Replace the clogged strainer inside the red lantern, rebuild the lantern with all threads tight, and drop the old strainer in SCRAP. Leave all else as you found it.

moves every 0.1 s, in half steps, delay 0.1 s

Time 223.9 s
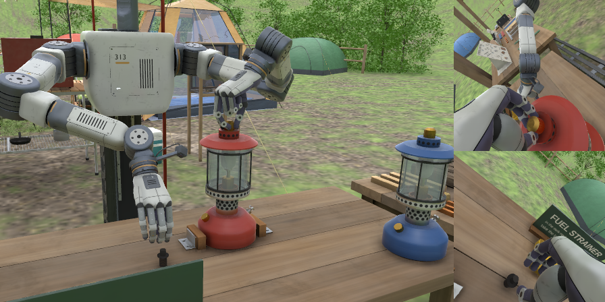C515 R466607478503600494544493410033t515523624i521570625m504571625r487571621l472572610e374535512 L504550515500600499591501541012t510470623i525440626m506447624r489457556l478458551e539532597

L497498510503458500500t500503499i499496499m500496500
L499500508502430499500t502508500i499490499m500487501r500501502l500501501
L500500507500406500500t504511501i499487499m501481501r500502504l500502504
L500500503499392498500t505509501i500492500m501482501r500501503l501503504
L500500500499388498500t503501501i500498500m500493501r500501506l501501505
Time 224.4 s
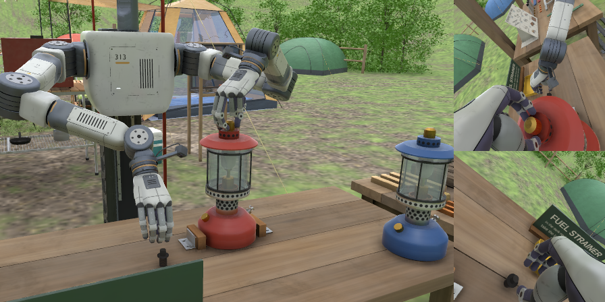C515 R466607478504600494544493410033t515523624i521570625m504571625r487571621l472572610e374535512 L504550517500600501557499582037t513480624i524428625m506430625r490459559l478460554e544533604

L500498497498388501500t501497500m500501500
L502498499498386501500m500503500r500500503l501500503
L502498499500388500500t500498500r500500502
L502498499500394500500r500500502l500500502e469484443
L500500497500412500500
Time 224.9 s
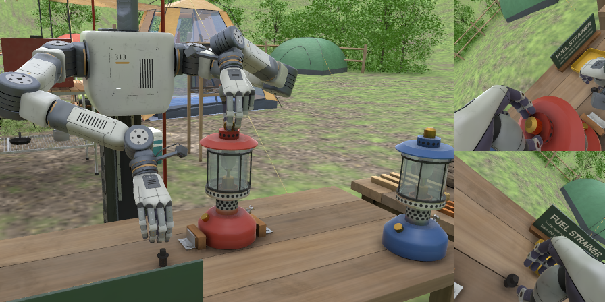C515 R466607478504600494544493410033t515523624i521570625m504571625r487571621l472572610e374535512 L504549517499600500457500590036t515479624i524428625m506428625r490459565l479461559e542529601

L502500499499434498500
L500502500502462499500r500501501
hold
hold
hold
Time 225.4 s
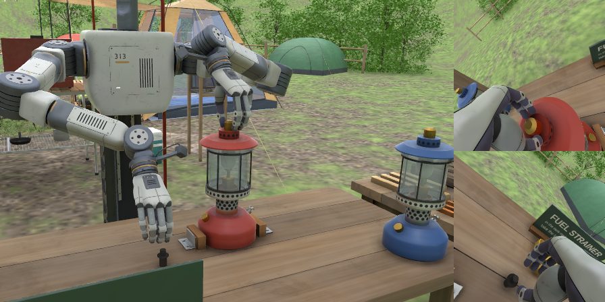C515 R466607478504600494544493410033t515523624i521570625m504571625r487571621l472572610e374535512 L504550516500600500431500573036t515478624i524428625m506428625r490460566l478461560e539528595

L500500500
hold
L499500498
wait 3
Lt500496500i500505500m500504500
hold
Lt500496500i500505500m500505500
Lt500497500i500505500m500504500
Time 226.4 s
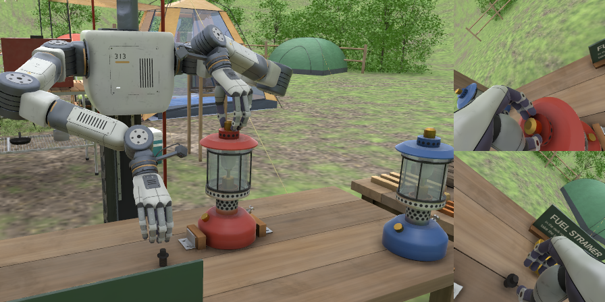C515 R466607478504600494544493410033t515523624i521570625m504571625r487571621l472572610e374535512 L504550516500600500432500573028t515475624i524432625m506431625r490460566l478461560e538528595

Lt500497500i500505500m500505500
Lt500502500i500505500m500505500
Lt500502500i500505500m500505500
Li500505500m500505500
Li500505500m500499500
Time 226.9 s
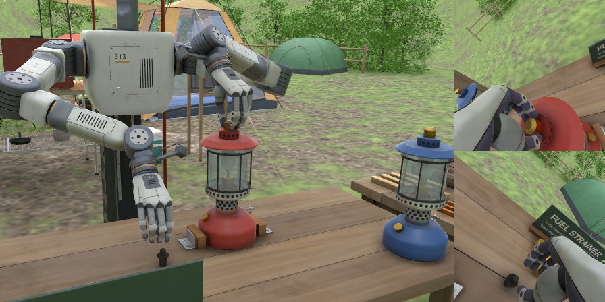C515 R466607478504600494544493410033t515523624i521570625m504571625r487571621l472572610e374535512 L504550516500600500432500573022t515475624i524439626m506438625r490460566l478461560e538528595

Lt501492499i499504499m500503499
Lt502476493i497510496m499510495r500499498l501500498
Lt503470490i497514494m499514494r500500497
Lm499513494r500500497l501499497
Lt503472490i497516494m500514494r500500497
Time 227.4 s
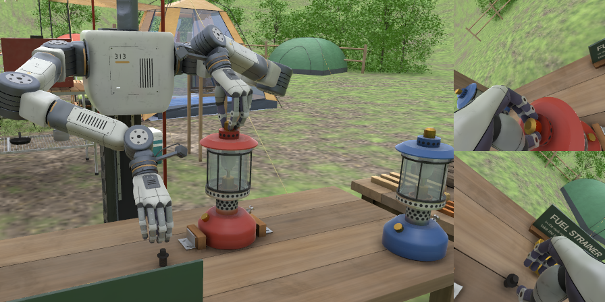C515 R466607478504600494544493410033t515523624i521570625m504571625r487571621l472572610e374535512 L504550516500600500432500573016t514472624i524441625m506440625r490460564l479461558e538528595

Li497515494r500500497l501500498
L500500500500508500500r500500497l500500498
L500500500500524500500
L499500498500538500500t503468487i496516493m499516492r500499497l500500498
L499500498500542500500t503464484i495518491m499518491l500499498e521498529
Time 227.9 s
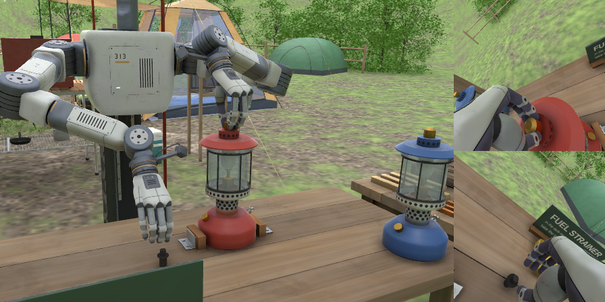C515 R466607478504600494544493410033t515523624i521570625m504571625r487571621l472572610e374535512 L504550516500600500439500579016t516472624i525442625m507440625r490460560l479460554e540529597

L497500500500542500500t503461481i495520490m498519490r500499497l500499498
L497500500500542500500l500499498
L497500500498542501500t501460481i497520491r500499498
L496498501498544501500l500499499
L497500500500544500500
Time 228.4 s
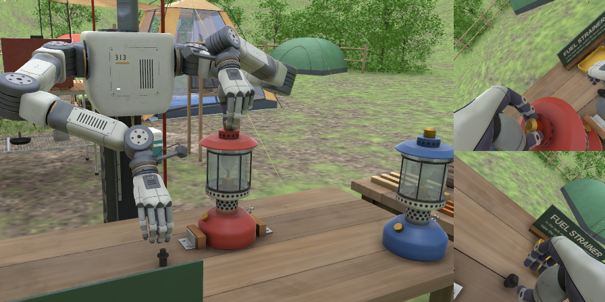C515 R466607478503600494544493410033t515523624i521570625m504571625r487571621l472572610e374535512 L504550516500600500468500595016t518472624i523442625m510441625r490459557l478459551e544529602

L497500500500542500500t499461482r500498500
L497500500500542500500
L497500500500542500500
hold
L498498501501494502500
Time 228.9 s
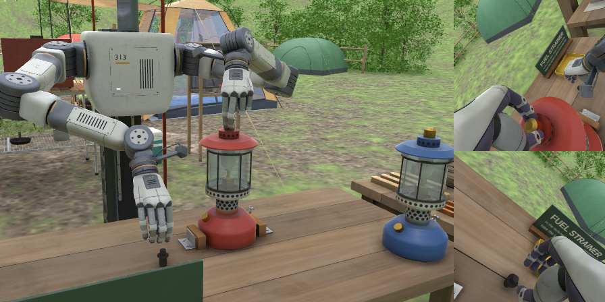C515 R466607478503600494544493410033t515523624i521570625m504571625r487571621l472572610e374535512 L504550516501600500507500600016t520472624i522442625m509441625r490457556l478458551e546531607

L498498501501470502500t496461481
L498500501500460500500
L498500501500468500500
L500498500500482500500t498461482i498519492
hold
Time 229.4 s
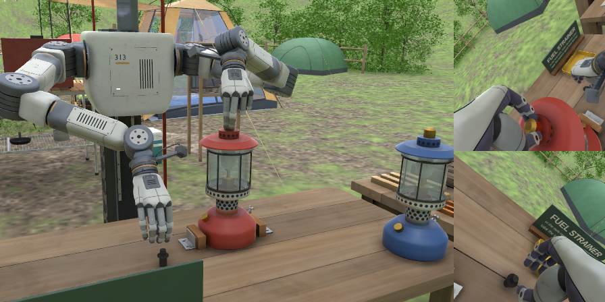C515 R466607478504600494544493410033t515523624i521570625m504571625r487571621l472572610e374535512 L504550516500600500485500599016t515472624i523442625m510440625r490456556l478458551e544530605

Li497516493m495520489
Lt501460481i496512494
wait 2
Lt500479493i498507497m498511495
L503500500500498500500t500501500i499500500m500501500
L503500500500482500500t500502500i500498500m500498500e499490496
L501500502500464500500t500503500i500496500m500496500
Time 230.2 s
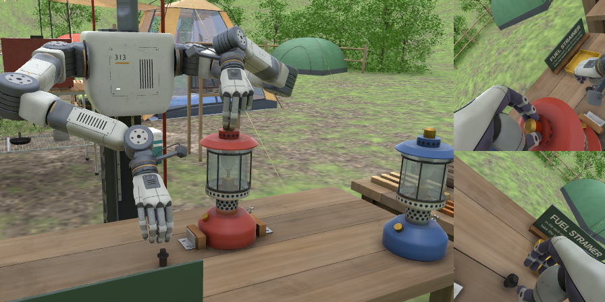C515 R466607478504600494544493410033t515523624i521570625m504571625r487571621l472572610e374535512 L504550516500600500482500598018t515474624i525443625m509439625r490456556l478458551e544529604

L501500502500444500500t499508499i501487500m500489499r500501502l500501501
L500500500500434500500t500507500i501485500m500488499r500502506l501502505
L500500500500436500500t500502500i499489500m498493500r500501504l500501503
L500500500500450500500i498497501m498499501r500503504l501502503
L500500500500470500500r500502504l501502503
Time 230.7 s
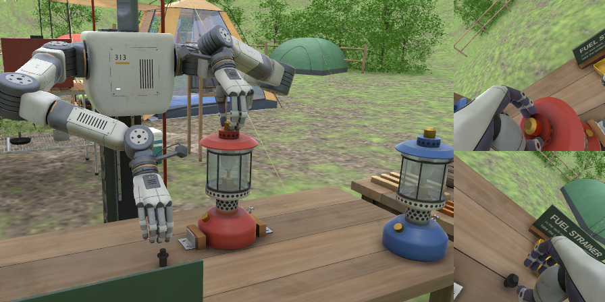C515 R466607478503600494544493410033t515523624i521570625m504571625r487571621l472572610e374535512 L504550516500600500438500579039t515480624i525427625m508427625r490458561l478460555e540528596

Lt500498500m499501500
hold
Lr500500502l500500501
Ll500500501
Lt500496500i500506499m500505500l500499502
hold
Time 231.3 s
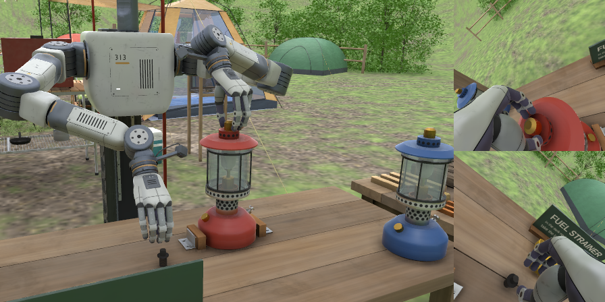C515 R466607478504600494544493410033t515523624i521570625m504571625r487571621l472572610e374535512 L504550516500600500431500573035t515478624i524428626m506428625r490460566l479462558e539528595

Li500506500m500505500
Lt500497500i500504500m500505500
Lt500497500i500504500m500505500
Lt500500501i500505500m500505500
Lt500502500i500504500m500505500
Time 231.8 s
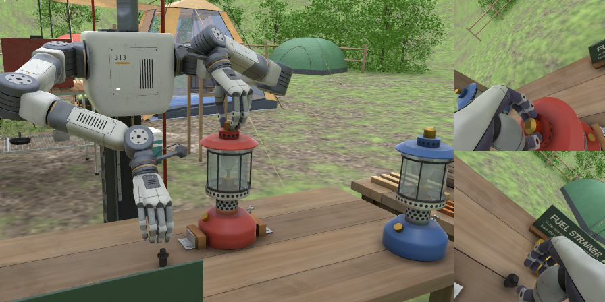C515 R466607478504600494544493410033t515523624i521570625m504571625r487571621l472572610e374535512 L504550516500600500432500573022t515474624i524437625m506437625r490460566l479461560e539528595

Li500505500m500501500
Li500505500
Lt500498500i499500500m500501499
Lt501484497i498506498m500508497r500499498l500500499
Lt502475492i498511495m499513494r500500497l501500497
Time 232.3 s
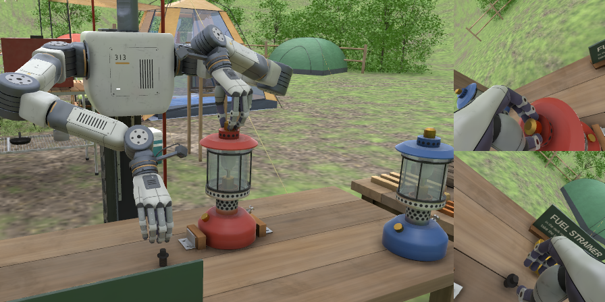C515 R466607478504600494544493410033t515523624i521570625m504571625r487571621l472572610e374535512 L504550516500600500432500573021t515476624i524441626m506438625r490460566l479461560e539528595

Lt502473491i498513495m499514494r500500497
Lt502472489i497514494m499515493r500500497l501500497
Lt502471489i497515494m499516493r500500497
L500500500502502499500t502470488m499517492r500500497l500500498
L500500500500516500500t503469488i497516494r500500497l500500498
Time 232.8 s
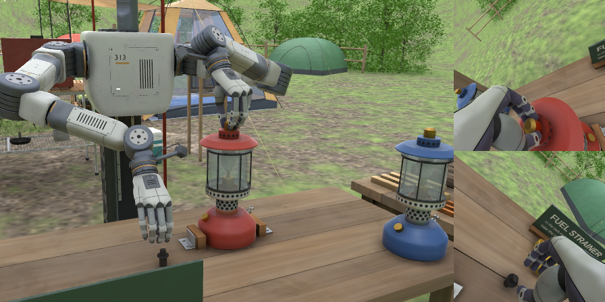C515 R466607478504600494544493410033t515523624i521570625m504571625r487571621l472572610e374535512 L504550516500600500432500573016t516472624i524442625m506440625r491460561l479461556e539528595

L500500500500532500500t503468487i496516493l500500498
L501500502500540500500t503466485i496517492m500518491r499499497l500499498
L500500500500542500500t502462482i497520491m500519490l500499498
L498500501500544500500t499461482e519498530
L497500500500544500500r500499499l500499499
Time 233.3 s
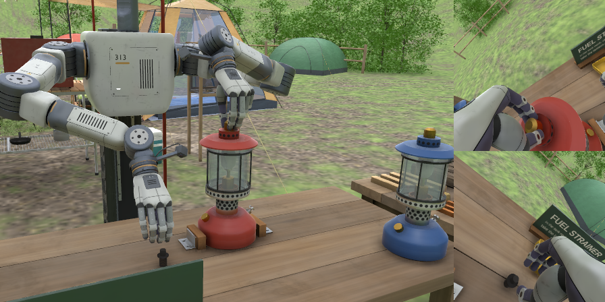C515 R466607478504600494544493410033t515523624i521570625m504571625r487571621l472572610e374535512 L504550516500600500455500589011t520470624i527446624m502442625r490460557l479460552e542529601

L504498499500542500500i493511495m505519489r500498499l500499499
L506498498498540501500t498465483i493509496m505521488
L505500496498540501500t496467483i493510495m504523487l500499499
L504500495501542502500t494469484i493515492m503523487r500499499
L504500495501544502500t493468484i494520490
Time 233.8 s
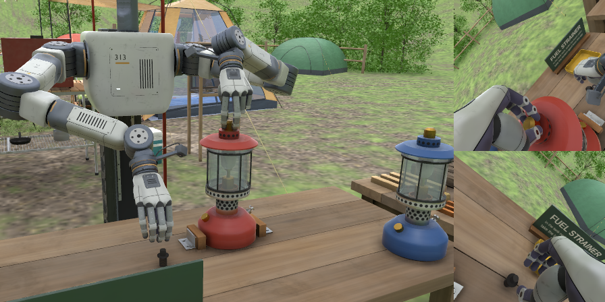C515 R466607479504600493544493410033t515523624i521570625m504571625r487571621l472572610e374535512 L503550517501600499486501599010t522466623i526443625m503439626r490458556l478458551e545529605

L500500497501538502500
L502500499500510503500t489467483i498523489
L502498499501480502500t488467483i503523490m503520487
L502498499501464502500t486467483i501526488
L502500499501462502500t486467483i500525489
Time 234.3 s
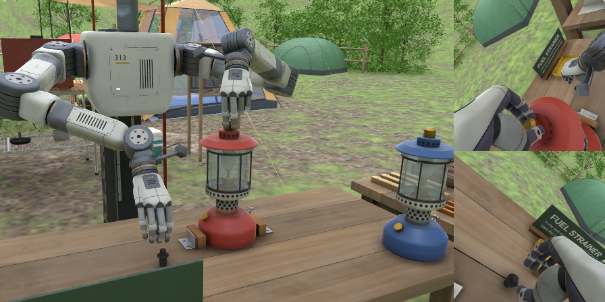C515 R466607478504600494544493410033t515523624i521570625m504571625r487571621l472572610e374535512 L504550516501600500498500600012t524468623i520440625m503442626r490457555l478458551e545530606

L502500499498474501500i498522490m501521488
L500498500500490500500t487464482i497520491m500520488
hold
Li497518492
Lt489463482i493509496
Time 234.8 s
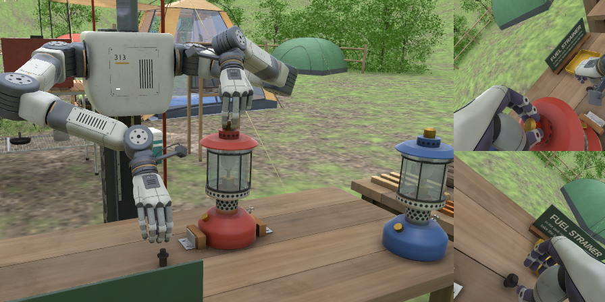C515 R466607478504600494544493410033t515523624i521570625m504571625r487571621l472572610e374535512 L504550516501600500483500599012t520470624i528447624m507440626r490457555l478458551e545530605

Lt495481494i495505498m498512495
Lt501500500i501501500m499500500
L503500500501492502500t501502500i502500499m500498500
L503500500501474502500t500504499i502497499m501496499
L503500500500456500500t498508499i503487499m501490499r500501502l500501501
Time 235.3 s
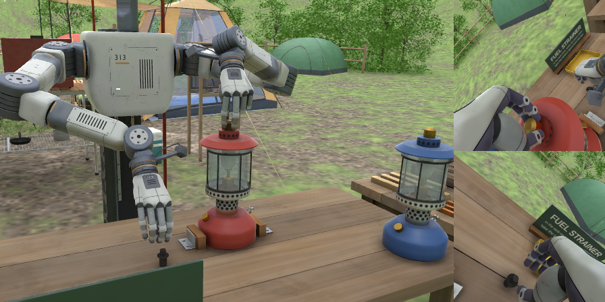C515 R466607478504600494544493410033t515523624i521570625m504571625r487571621l472572610e374535512 L504549516500600500479500598016t521473624i528445624m507438626r490457555l478458551e544529604

L503500500500438500500t495510500i499482500m500489499r500502506l501503503e480488465
L501500502502434499500t496504501i497486501m499493500r500501504l500501504
L500500500502442499500t497500501i497495501m499498500r500503504l500500505
L500502500502460499500t498497500i496500501r500501505l501501505
Lt499498500m500501500
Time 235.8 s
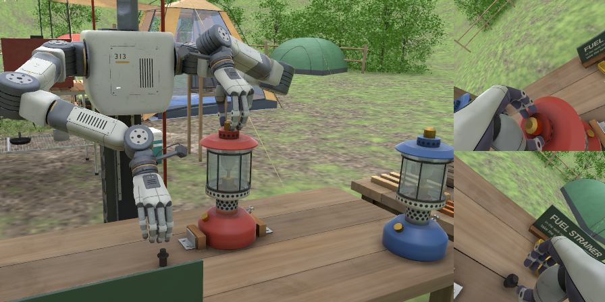C515 R466607478504600494544493410033t515523624i521570625m504571625r487571621l472572610e374535512 L504550516500600501435499576038t516480624i527427625m506427625r490460561l478460556e539528595

Lr500499503l501501503
L500500500499500498500
L500500500r500500501
L500500500500500500500
Lt500496500i500504500m500505500
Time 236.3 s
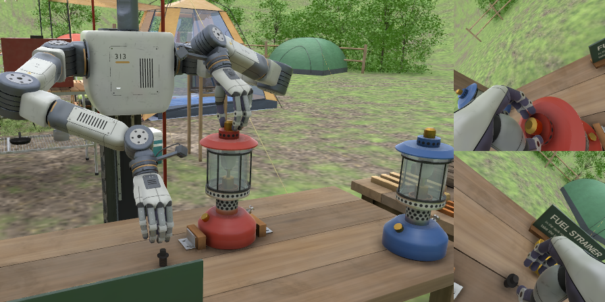C515 R466607478504600494544493410033t515523624i521570625m504571625r487571621l472572610e374535512 L504549516501600500432500573035t515478624i524428625m506428625r490460566l479461560e539528595

hold
Lt499496500i500504500m500505500
Lt499496500i500504500m500505500
Lt500496500i500504500m500505500
Lt500501500i500504500m500505500
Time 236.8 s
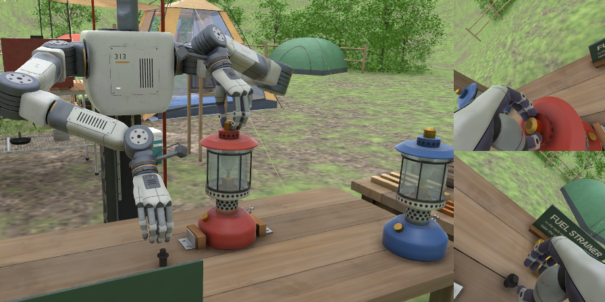C515 R466607478504600494544493410033t515523624i521570625m504571625r487571621l472572610e374535512 L505550516500600501432500573025t515474624i524433625m506435625r490460566l479461560e539528595

Li500504500m500505500
Li500504500m500501500
Li500504500m500499500
Li500505500
Lt501491498i499503499m500505498
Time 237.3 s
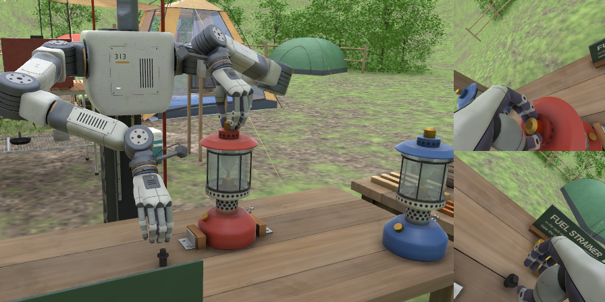C515 R466607478504600494544493410033t515523624i521570625m504571625r487571621l472572610e374535512 L505550516500600501432500573022t515475624i524439626m506438626r490460566l479461560e539528595

Lt502478494i498509496m499511495r500500498l500500498
Lr500500497l501500497
Lt502478493i498510496m499511496
Lt502474491i497512496m500512495r500500497l501500497
Lt503473490i497513495m500513494r500500497
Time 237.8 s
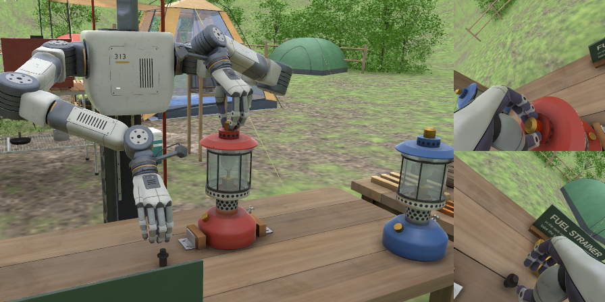C515 R466607478504600494544493410033t515523624i521570625m504571625r487571621l472572610e374535512 L504550516500600501432500573017t515472624i524440625m505440625r490460563l479461557e539528595

Li497514495r500500497l500500498
Lt502473490r500500497l500500498
Ll500500498
hold
Lr499499498l500499498
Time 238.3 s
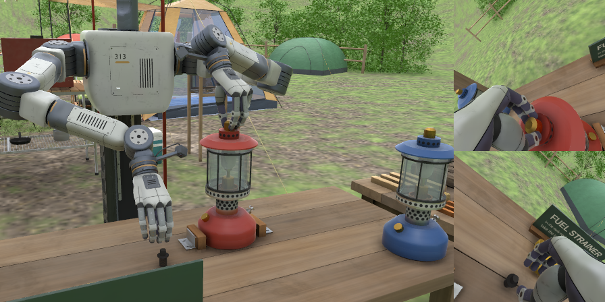C515 R466607478504600494544493410033t515523624i521570625m504571625r487571621l472572610e374535512 L504550516500600501432500573016t515471624i524440625m506441625r490460558l479461553e539528595

hold
hold
L499500498500516500500r500498499l500499499
L499500498500532500500
L499500498500540500500t501471488i498515494m500514493l500499499
L499500498500542500500t500467486i497517493m500515492r500499499
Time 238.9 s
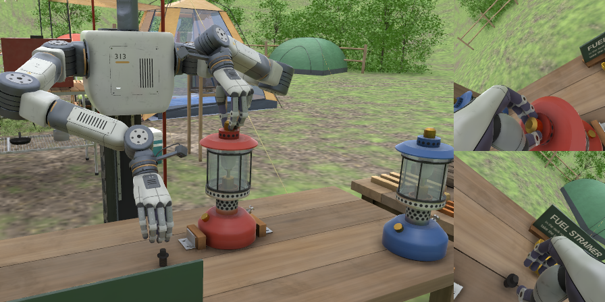C515 R466607478504600494544493410033t515523624i521570625m504571625r487571621l472572610e374535512 L505550517501600501445500584016t518471624i524440625m506441625r490458556l478459551e541528598

L498500497498544501500t499464484i497519492m500516492l500499500e518498529
L495500496500544503500t497462482i496520491m499516491
L492498496500544503500
L492498496500544500500t492462482m499514492
L493498497500544500500
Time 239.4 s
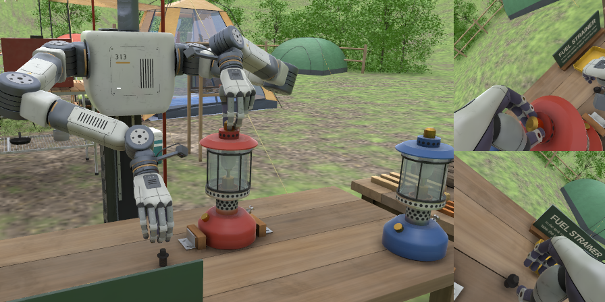C515 R467607478503600494544493410033t515523624i521570625m504571625r487571621l472572610e374535512 L505550516501600501478499597014t524470624i522439625m504444624r490457556l478458551e545529604

L493498497498546501500t490463482i498522490
L492498496498546501500
L490498497498540501500t488464482
L492498499500512503500t487463482i497521491
L492498499500484503500
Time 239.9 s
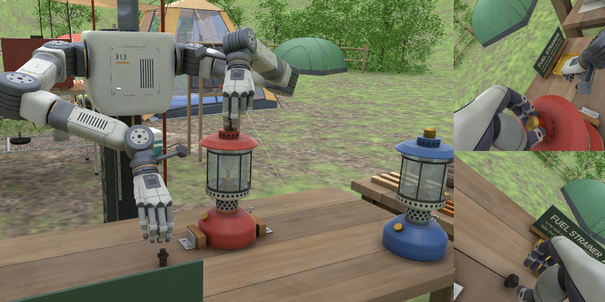C515 R467607478503600494544493410033t515523624i521570625m504571625r487571621l472572610e374535512 L505550516501600500506500600014t525470623i524439625m505444624r490457556l478458551e546530607

L492498499500466500500t485463482
L492498499500464500500i495519492
L493498497501476502500
hold
Lt489464482m500517491
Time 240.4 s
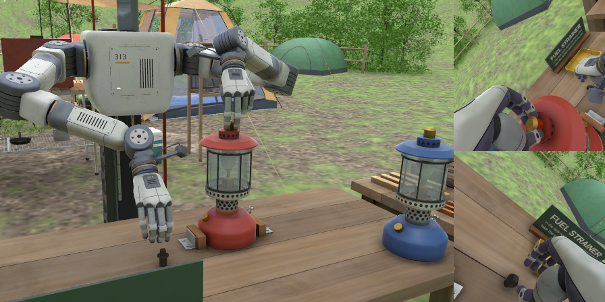C515 R466607478503600494544493410033t515523624i521570625m504571625r487571621l472572610e374535512 L505550517501600500483500599015t520470624i525439625m505442625r490457556l478458551e545529605

hold
hold
L502500499500500500500m502518490
L502500499
hold
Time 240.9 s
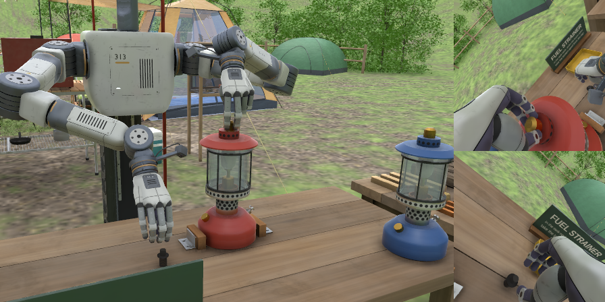C515 R466607478504600494544493410033t515523624i521570625m504571625r487571621l472572610e374535512 L504550517501600500482500598015t518470624i524440625m504442625r490457556l478458551e545529605

hold
R502520499t500501500i500498500m500498500r500498500l500498500 Lt495466485i497517493m501516491
R502538499t500504500i500495500m500496500r500495500l500495500 L498500497501504502500t495484495i498508498m501507497
R502550499 Lt499500500i499500500m499500500
R502546496t500503500i500495500m500496500r500495500l500494500 L496498498t498502500i499497500m499497500
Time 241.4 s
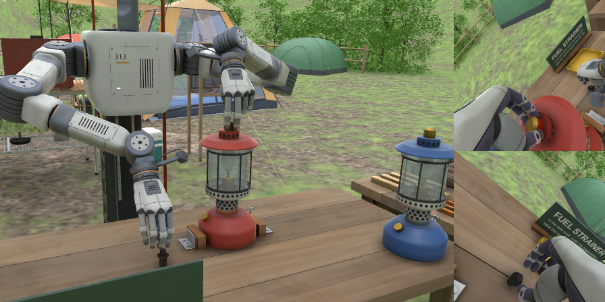C515 R467612478503600494544493410028t515525624i521567625m504568625r487568621l472569610e375537512 L505550516501600500482500598016t520471624i525439625m505442625r490457556l478458551e545529605

R500532497t500503500i500495500m500496500r500495500l500494500 L496488498t498504500i500495500m499495500
Ri500495500m500496500r500495500l501494500 L500472500t497511500i500487500m500485500r500502502l500501501
Rt500503500i500495500m500496500r500495500l501494500 L511450509t497511500m501486500r500502506l501502505
Rt500503500i500495500m500496500r500495500l500494500 L528442522t497506500i499493500m502491500r500501505l500501504
Rt500503501i500495500m500496501r500495500l500494500 L558478542t498500500r500500503l501502504
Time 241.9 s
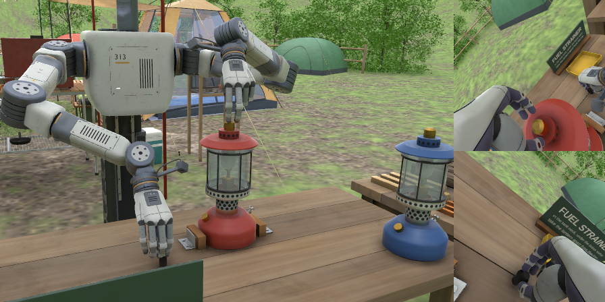C515 R467617478504600494544493410016t515530624i521559626m504561625r487559621l472559610e377540513 L506541518501600500483500599043t516484624i524426625m505426625r490459561l478460555e545525605

Rt500504501i500494500m500496501r500495500l500494500 L582526559500502500500t499498500r500500502l501502503
Rt500505500i500494500m500495500r500495500 L596562569t500498500r500500502l501501503
Rt500500499i500499499m500494499r500495500 L596572569r500500502
Rm500494500 L591576568r500500502e524516623
Rt501505499i499496499m499500500r500495500l500497500 L590580566r500500502l500500501
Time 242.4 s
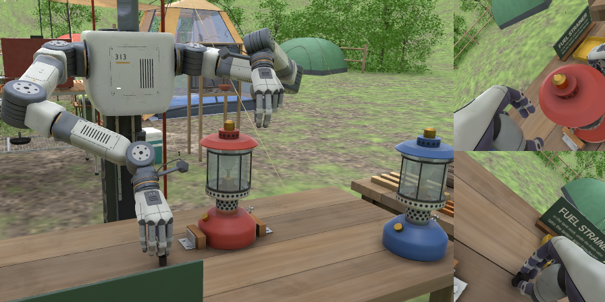C515 R467617478504600494544493410010t515530624i522556626m504553625r487551622l472553610e377540513 L529554534501600500484500599041t515482624i524426625m506426625r490459564l479461558e553531632

Rt501510498i499493499m500501499 L587580566r500500502l500500501
Rt501513497i499491498m500500499 L588580564
Rt501514496i499489496m500498499 L587578563
R500500500 L581574558500502500500
Rt503512497i499489496 L564558548
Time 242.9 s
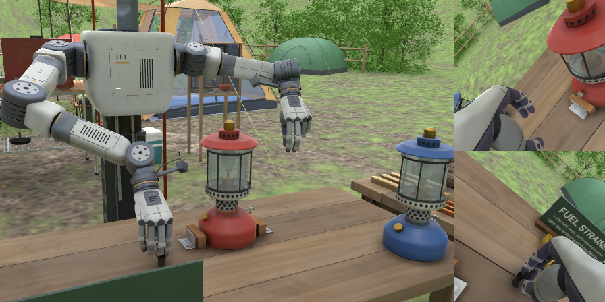C515 R467617478504600494544493410006t513534624i521555626m504554625r487548622l472550610e377540513 L550574550501600500485500599041t515481624i524426625m506426625r490459566l479461559e554530656

L547542535
L526524518
L509510506
hold
hold
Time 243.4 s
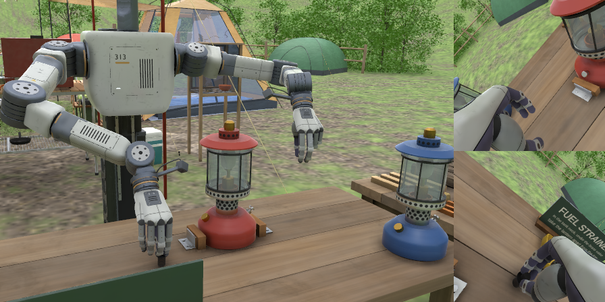C515 R467617478504600494544493410006t513534624i521555627m504554625r487548622l472550610e377540513 L556579555501600500485500599041t515481624i524426625m506426625r490459566l479461559e553529661

R500490500
R499480498
R496462488
R492450471t505512497
R483446438
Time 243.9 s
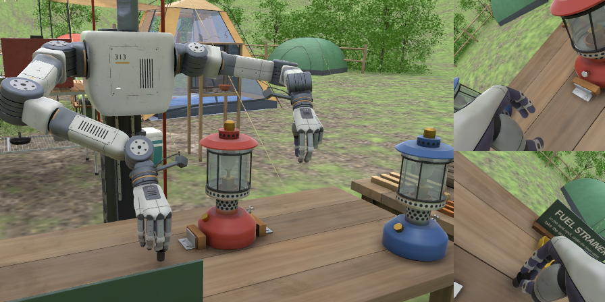C515 R466610475504600494544493410006t513534624i521555627m504553625r487548622l472550610e375536512 L556579555501600500485500599041t515481624i524426625m506426625r490459566l479461559e553529661

R473452408
R465460387 L500500500
R465474383
R468510395
R477546420
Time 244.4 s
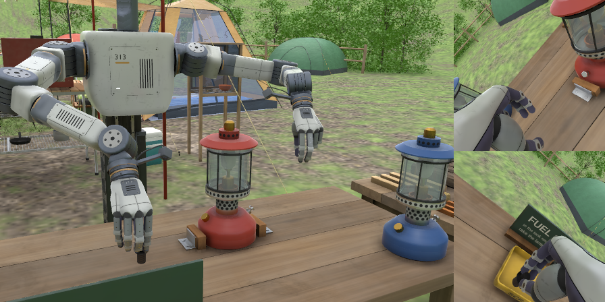C515 R458603449504600494544493410006t514534625i521555627m504553625r487548622l472550610e375532511 L556579555501600500485500599041t515481624i524426625m506426625r490459566l479461559e553529661

R487564455
R496558484
R499542498
R500528503
R500516503
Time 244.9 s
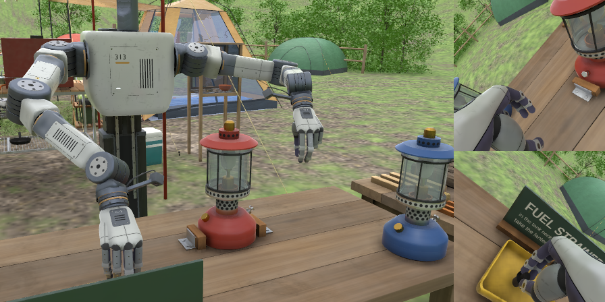C515 R457615444503600494544493410006t514534625i521555627m504553625r487548622l472550610e381539514 L556579555501600500485500599041t515481624i524426625m506426625r490459566l479461559e553529661

hold
hold
hold
Rt502506498i499494498
Rt499500500i500499500m500499500
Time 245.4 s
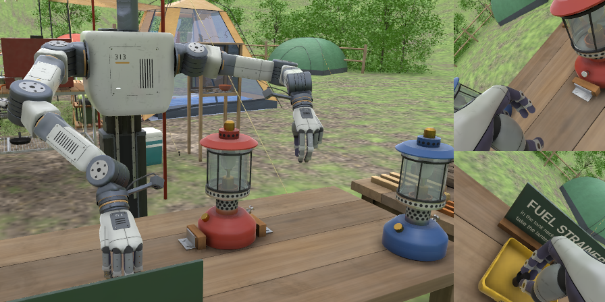C515 R457616444503600494544493410006t514534625i521556627m504553625r487548622l472550610e381540514 L556579555501600500485500599041t515481624i524426625m506426625r490459566l479461559e553529661

Rt500498500i500502500m500502500r500502500l500502500
R500498500t500496500i500504500m500505500r500505500l500505500
R498488504t501491500i500514499m500512500r499516500l500513500
R494474512t501488499i500517498m500516500r500520501l500519500
R485452528t501493500i500511499r501514500l500514500
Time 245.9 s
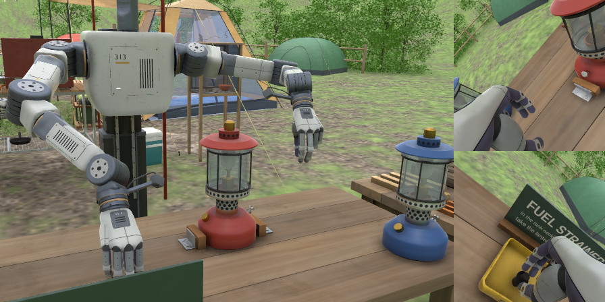C515 R457614444503600494544493410022t514526625i521565626m504562625r487559622l472559610e380539513 L557579555501600500485500599041t515481624i524426625m506426625r490459566l479461559e553529661

R479434542i500503500m500506501r501509500l501509500
R471410558l500505499
R467398571501500502500t500501500
R465394575
R467398571l500501500
